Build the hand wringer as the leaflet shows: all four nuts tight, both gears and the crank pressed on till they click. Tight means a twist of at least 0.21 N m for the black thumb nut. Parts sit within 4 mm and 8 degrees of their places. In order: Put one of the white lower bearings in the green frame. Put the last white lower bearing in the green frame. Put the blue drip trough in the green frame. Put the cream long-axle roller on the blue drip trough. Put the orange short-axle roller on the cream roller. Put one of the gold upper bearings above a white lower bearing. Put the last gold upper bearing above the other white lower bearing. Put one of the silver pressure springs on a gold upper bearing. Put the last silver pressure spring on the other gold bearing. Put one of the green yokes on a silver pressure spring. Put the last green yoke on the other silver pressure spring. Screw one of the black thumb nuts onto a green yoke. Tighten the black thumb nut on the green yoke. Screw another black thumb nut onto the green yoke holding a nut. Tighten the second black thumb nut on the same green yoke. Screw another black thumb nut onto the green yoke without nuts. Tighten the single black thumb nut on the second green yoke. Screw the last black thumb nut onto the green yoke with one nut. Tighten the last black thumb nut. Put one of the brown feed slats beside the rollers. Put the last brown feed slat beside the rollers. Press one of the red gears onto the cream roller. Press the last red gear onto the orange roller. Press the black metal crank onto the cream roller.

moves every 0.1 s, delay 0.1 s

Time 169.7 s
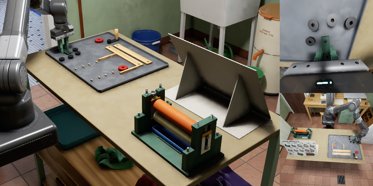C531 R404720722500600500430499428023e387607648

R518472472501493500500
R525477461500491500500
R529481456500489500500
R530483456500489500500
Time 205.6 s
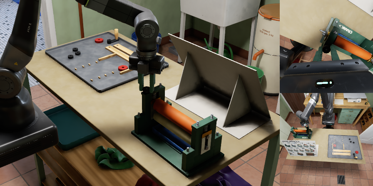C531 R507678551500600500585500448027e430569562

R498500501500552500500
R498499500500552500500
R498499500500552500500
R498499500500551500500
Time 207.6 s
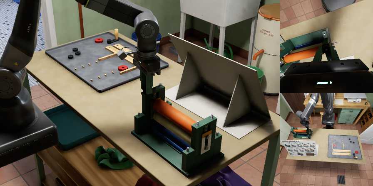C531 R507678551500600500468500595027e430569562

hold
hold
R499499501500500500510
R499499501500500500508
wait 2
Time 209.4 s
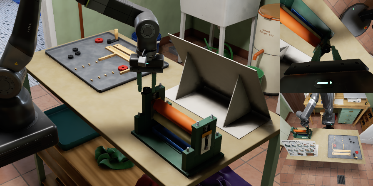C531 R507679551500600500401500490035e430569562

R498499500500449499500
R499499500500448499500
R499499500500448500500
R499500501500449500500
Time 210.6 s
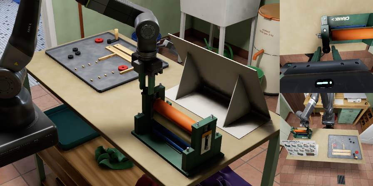C531 R507679551500600501576500435035e430569562

R499499501500449500500
R499499500500449500500
R498499500500448499500
R498500500500448499500
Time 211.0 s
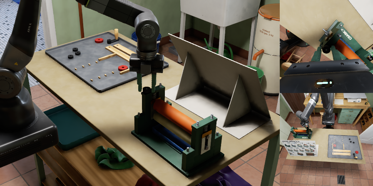C531 R507678551500600500600500508035e430569562

R499499500500448500500
R499499500500449500500
R499499501500449500500
R499499501500448499500
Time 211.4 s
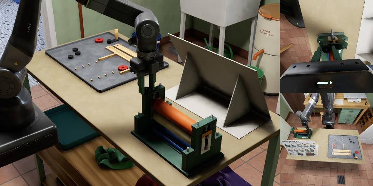C531 R507679551500600500565500576035e430569562

R499500500500452499500
R498500500500470500500
hold
R499499500
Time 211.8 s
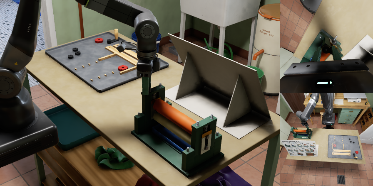C531 R507679551500600500515500599035e430569562

R499499500500500500465
hold
hold
hold
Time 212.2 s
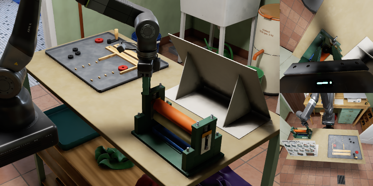C531 R507679551500600500515500599027e430569562

hold
hold
R499499501500504500500
R499499501500522500500
R499499501500541500500
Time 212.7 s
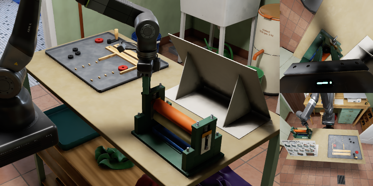C531 R507679551500600500537500593026e430569562

R499499501500550500500
R499499501500551500500
R499499500500551500500
R499499500500552500500
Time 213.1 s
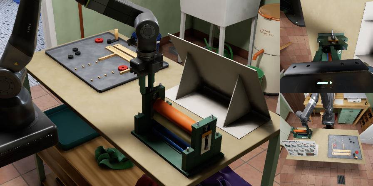C531 R507679551500600500587500550026e430569562

R499499500500552500500
R499499501500552500500
R499499501500552500500
R499499501500551500500
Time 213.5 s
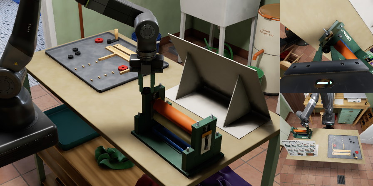C531 R507679551500600500597500474026e430569562

R499499501500551500500
R498499500500552500500
R498499500500552501500
R498499501500552501500
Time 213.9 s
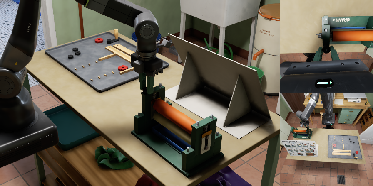C531 R507679551500600500550500414026e430569562

R498499501500552500500
R498499501500551500500
R498499501500551500500
R498499501500552500500
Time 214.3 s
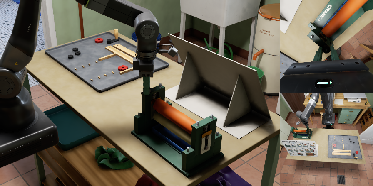C531 R507679551500600500476500403026e430569562

R498499501500552500500
R498499501500552500500
R498499501500552500500
R498499501500551500500
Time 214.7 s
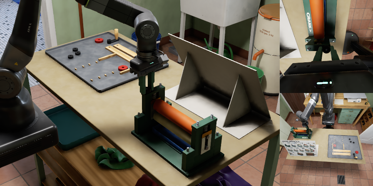C531 R507679551500600500414500449026e430569562

R498499501500551500500
R499499501500552500500
R499499501500552500500
R499499501500552500500
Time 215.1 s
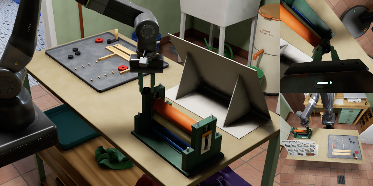C531 R507679551500600500403500524026e430569562

R499499501500552500500
R499499501500551500500
R499499501500551500500
R499499501500548500500
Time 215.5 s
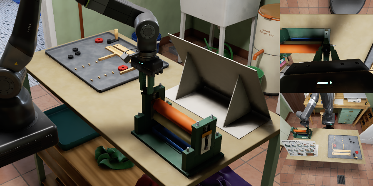C531 R507679551500600500447500585026e430569562

R499499501500531500500
hold
hold
hold
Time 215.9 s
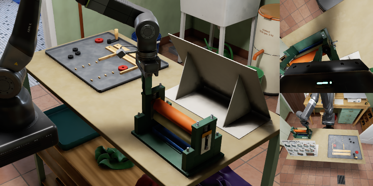C531 R507679551500600500472500596026e430569562

R499499501500500500510
R499499501500500499509
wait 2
R499499500500488500500
R498499500500469500500
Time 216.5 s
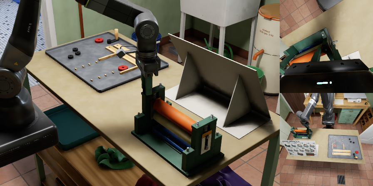C531 R507679551500600500470500595035e430569562

R498500500500455500500
R499499500500451500500
R499499500500450500500
R499499500500450500500
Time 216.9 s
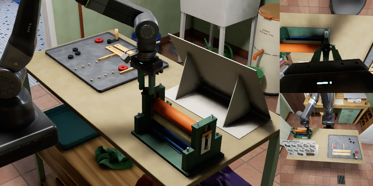C531 R507679551500600500418500557035e430569562

R499499500500450500500
R499499500500451500500
R498500500500451500500
R498500501500450500500
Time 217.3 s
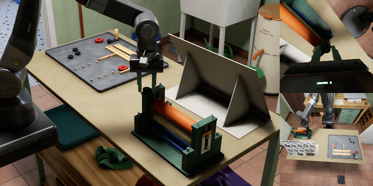C531 R507679551500600500401500486035e430569562

R499499501500450500500
R499499500500450500500
R499499500500450500500
R499499500500451500500
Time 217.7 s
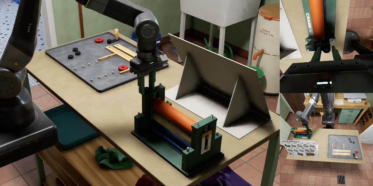C531 R507679551500600500438500422035e430569562

R499499500500451500500
R498499500500450500500
R498499501500450500500
R499499501500450500500
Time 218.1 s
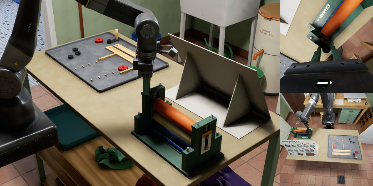C531 R507679551500600500508500400035e430569562

R499500500500462500500
R499500500500482500500
hold
hold
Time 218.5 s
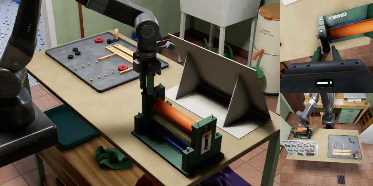C531 R507679551500600500550500413035e430569562

R499499500500500499465
hold
R498499500500500500500
hold
